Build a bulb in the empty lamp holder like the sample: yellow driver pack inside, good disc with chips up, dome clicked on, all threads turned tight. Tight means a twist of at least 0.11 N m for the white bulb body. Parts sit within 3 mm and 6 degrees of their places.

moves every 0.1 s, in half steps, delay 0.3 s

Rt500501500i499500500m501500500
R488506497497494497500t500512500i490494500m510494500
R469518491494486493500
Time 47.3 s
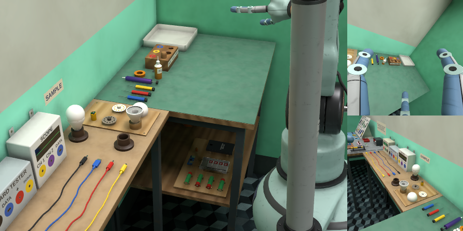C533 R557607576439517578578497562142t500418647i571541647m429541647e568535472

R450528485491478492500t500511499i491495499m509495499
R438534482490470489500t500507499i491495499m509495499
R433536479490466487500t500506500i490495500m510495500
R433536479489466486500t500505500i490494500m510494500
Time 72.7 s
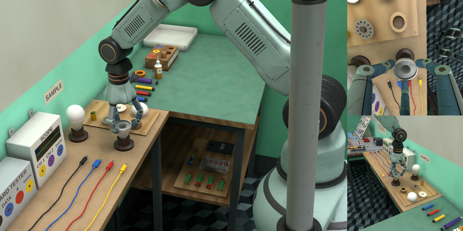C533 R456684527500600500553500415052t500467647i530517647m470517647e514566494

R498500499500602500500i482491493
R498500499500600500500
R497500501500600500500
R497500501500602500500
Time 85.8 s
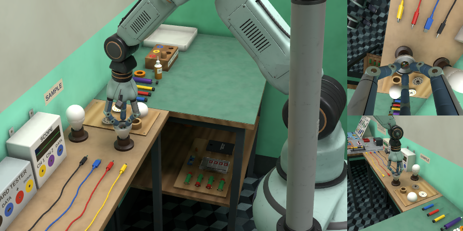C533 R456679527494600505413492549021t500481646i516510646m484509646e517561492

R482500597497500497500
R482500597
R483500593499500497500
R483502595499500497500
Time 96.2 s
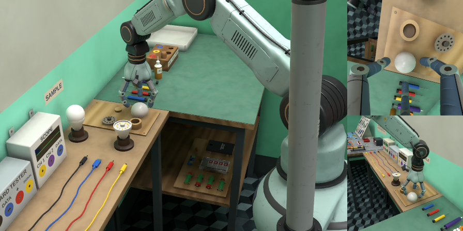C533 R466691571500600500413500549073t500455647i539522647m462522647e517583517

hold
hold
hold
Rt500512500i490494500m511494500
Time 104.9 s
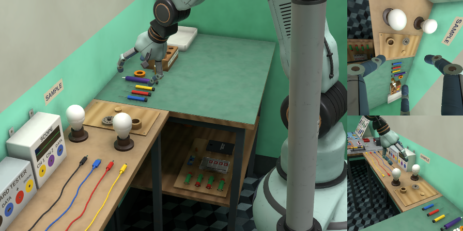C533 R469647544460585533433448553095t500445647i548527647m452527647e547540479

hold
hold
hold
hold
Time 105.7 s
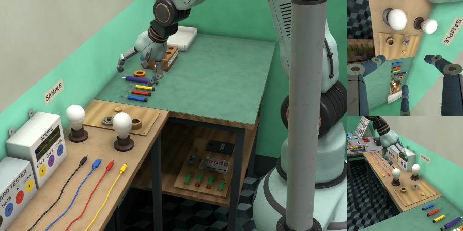C533 R469647544460585533433448553095t500445647i548528647m452527647e547540479

done
